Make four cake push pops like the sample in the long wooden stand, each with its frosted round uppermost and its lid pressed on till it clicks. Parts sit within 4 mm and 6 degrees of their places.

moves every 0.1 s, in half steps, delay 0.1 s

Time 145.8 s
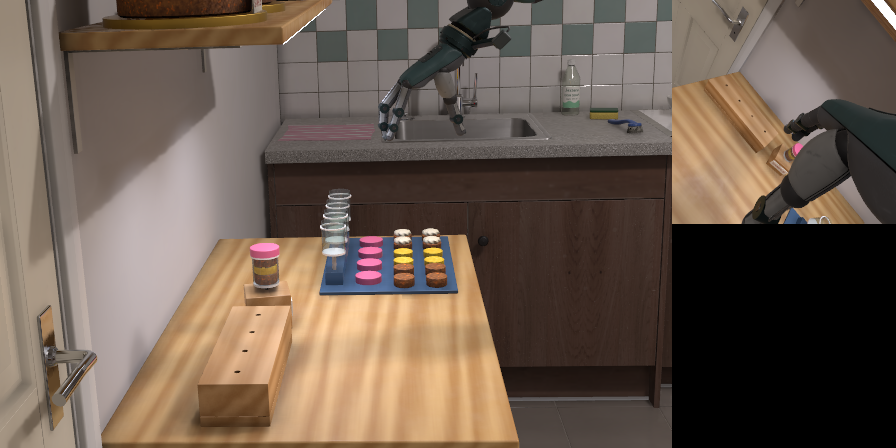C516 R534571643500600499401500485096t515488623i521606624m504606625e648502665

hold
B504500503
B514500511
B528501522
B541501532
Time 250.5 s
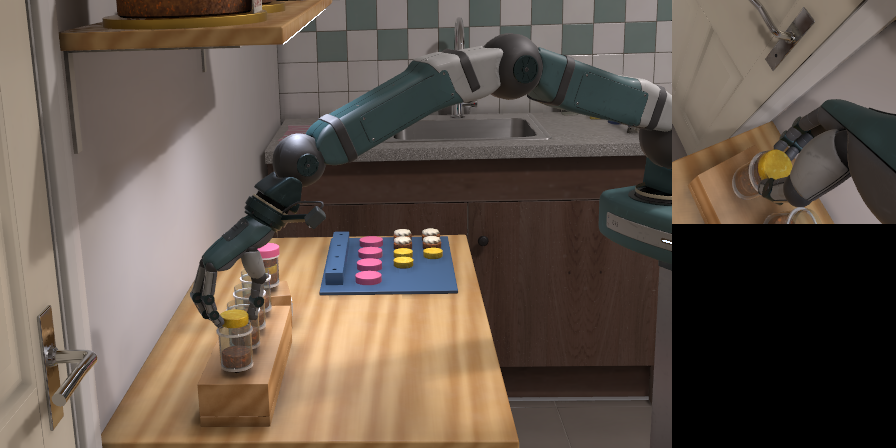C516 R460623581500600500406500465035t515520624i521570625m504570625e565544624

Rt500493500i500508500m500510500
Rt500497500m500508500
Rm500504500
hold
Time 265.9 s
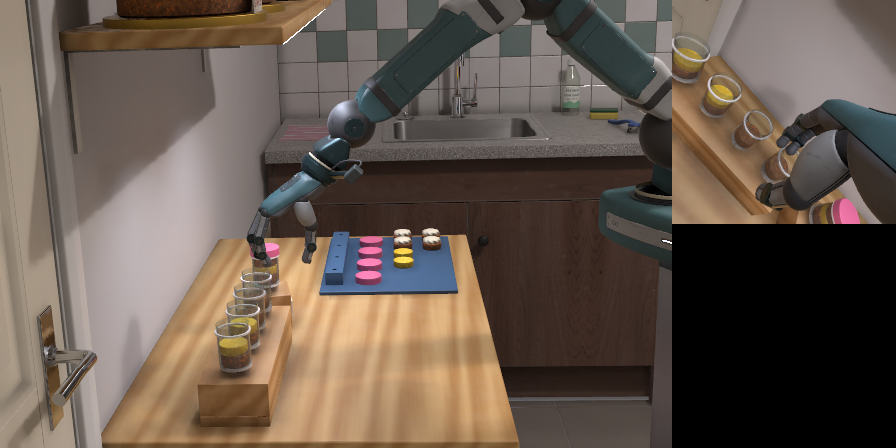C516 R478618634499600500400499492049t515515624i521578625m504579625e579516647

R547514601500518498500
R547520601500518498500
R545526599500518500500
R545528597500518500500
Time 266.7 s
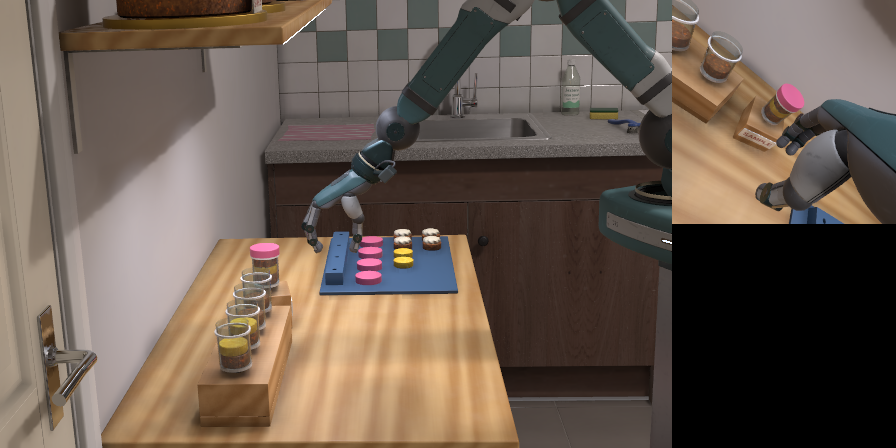C516 R498627676500600500402500520049t515515624i521578625m504579625e587510663

R547530597500522500500
R547528597500522500500
R549528599500522500500
R549530599502522500500
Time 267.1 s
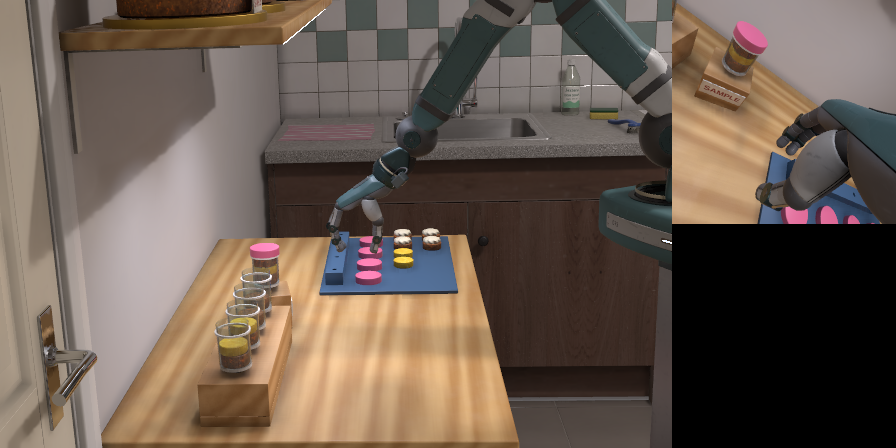C516 R508633697500600500407500536049t515515624i521578625m504579625e587511671

R549530597502520500500
R549528597500522498500
R549528599500522498500
R547528599502522500500
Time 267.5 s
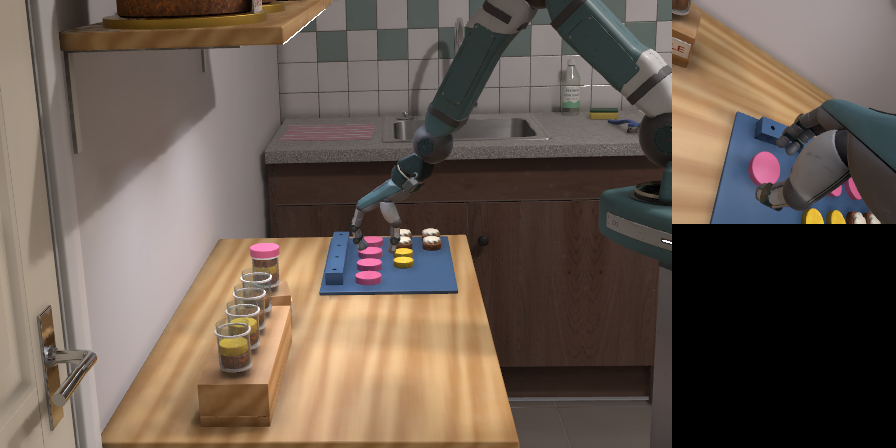C516 R518640718500600499414500551049t515515624i521578625m504579625e588514681

R547528595502520500500
R547530589500520500500
R537530573500516500500
R527528552502510500500
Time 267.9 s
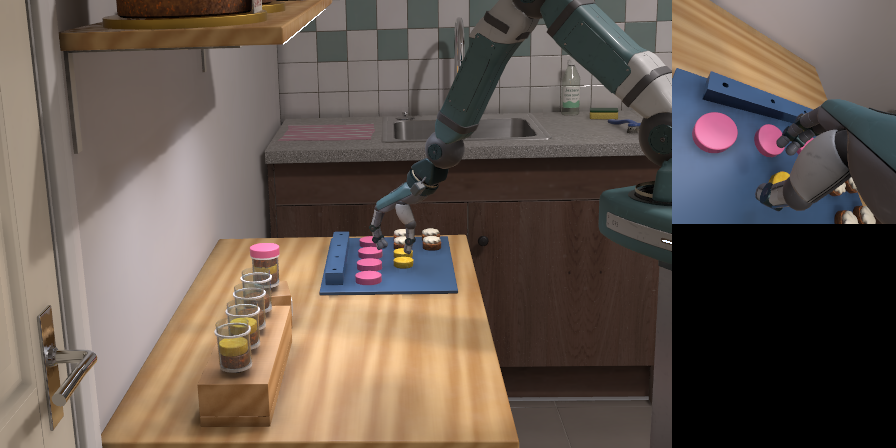C516 R528646738500600499423500564049t515515624i521578625m504579625e589520692

R514516526
R506504508
R502500502500500500500
hold
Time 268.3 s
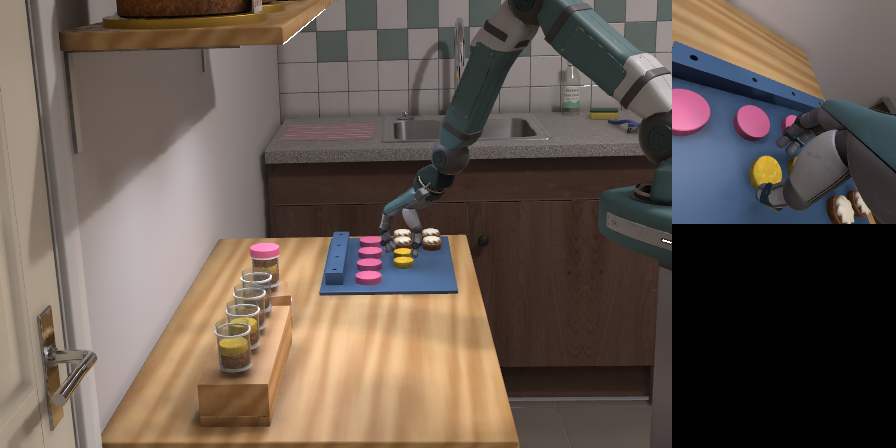C516 R531650745500600500426500567049t515515624i521578625m504579625e590523696

hold
R500504500
R500508498
R500510500
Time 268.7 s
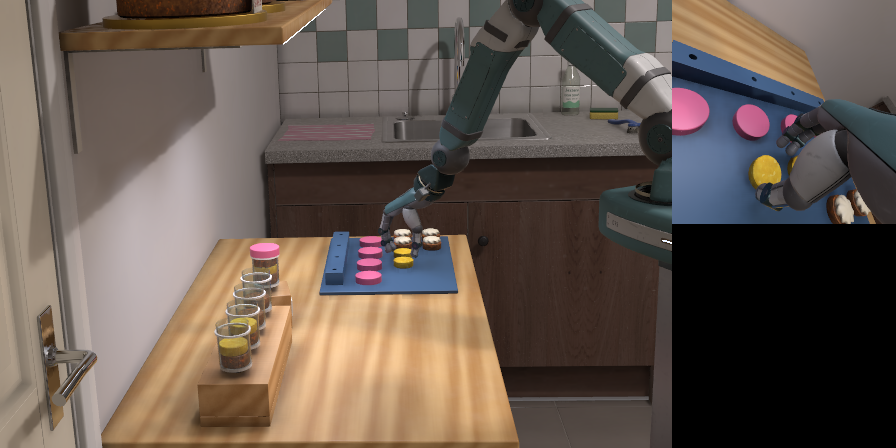C516 R531650745500600500426500567049t515515624i521578625m504579625e589523697

R500510500
R500510500
R500510500
R500510500
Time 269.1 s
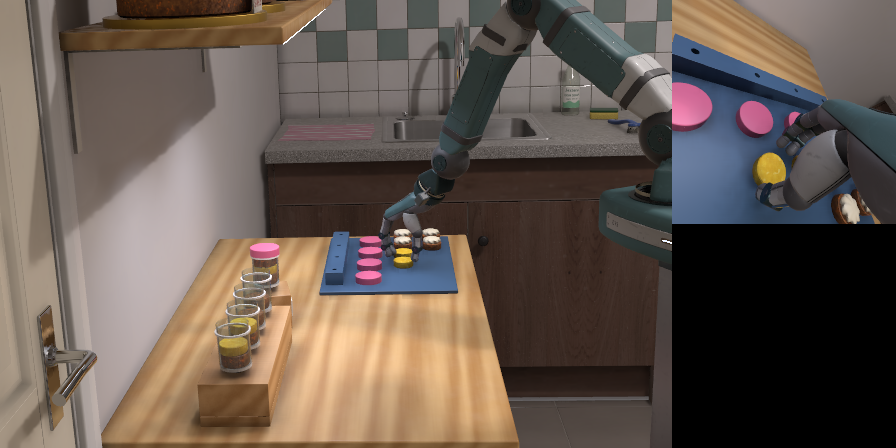C516 R531653745500600500426500567049t515515624i521578625m504579625e589525697

R500510500
R500510500
R500508500
R500506500
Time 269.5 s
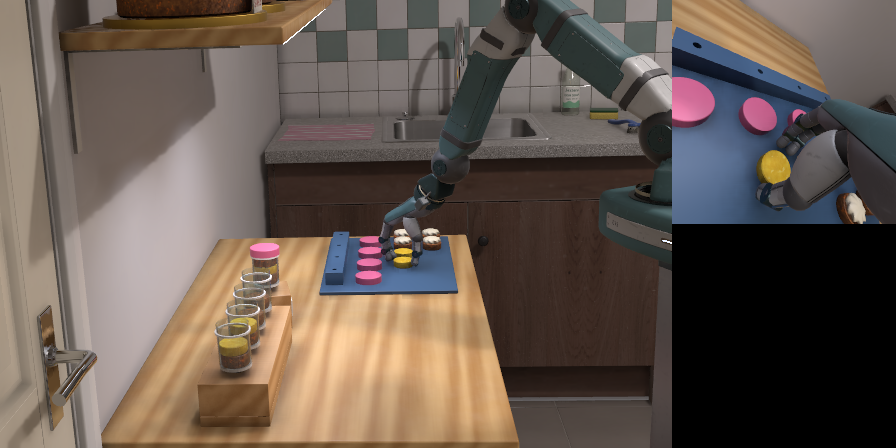C516 R531655745500600500426500567049t515515624i521578625m504579625e588526698

hold
hold
Rt500505500i500495500m500494500
Rm500490500
